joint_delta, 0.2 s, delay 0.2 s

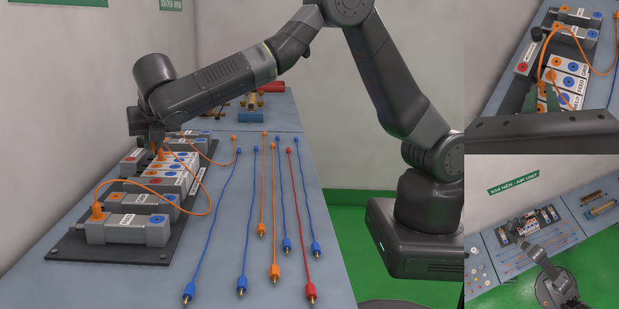R joints -20 48 63 -43 70 101, 722 35 915, 27 -58 -77, -91 -42 0, 14. Torso joints 320. Base. Camera 456 857 1194, 9 -93 -34, -100 -9 -1

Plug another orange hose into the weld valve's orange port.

R498507525489481524486 B500500500
